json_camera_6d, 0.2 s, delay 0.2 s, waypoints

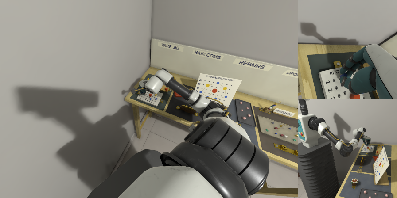R -42 -44 739, -8 53 85, -36 -80 47, 1, tips 15 38 124, 24 55 125, 7 54 126, -10 41 57, -22 41 52. Base. Head -40 49. Camera 1436, 2 -63 -77
{"arm": {"position": [-0.042, -0.044, 0.739], "rotation": [-0.928, 0.272, -0.254, -0.365, -0.804, 0.469], "gripper": 0.001, "thumb": [0.015, 0.038, 0.124], "index": [0.024, 0.055, 0.125], "middle": [0.007, 0.054, 0.126], "ring": [-0.010, 0.041, 0.057], "little": [-0.022, 0.041, 0.052]}, "base": [0.000, 0.000, 0.000], "head": [-0.701, 0.849]}

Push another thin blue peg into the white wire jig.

{"arm": {"position": [-0.040, -0.044, 0.742], "rotation": [-0.928, 0.273, -0.255, -0.366, -0.803, 0.471], "gripper": 0.000, "thumb": [0.016, 0.044, 0.122], "index": [0.023, 0.051, 0.125], "middle": [0.006, 0.052, 0.124], "ring": [-0.010, 0.041, 0.058], "little": [-0.021, 0.041, 0.052]}, "base": [0.000, 0.000, 0.000], "head": [-0.690, 0.850]}
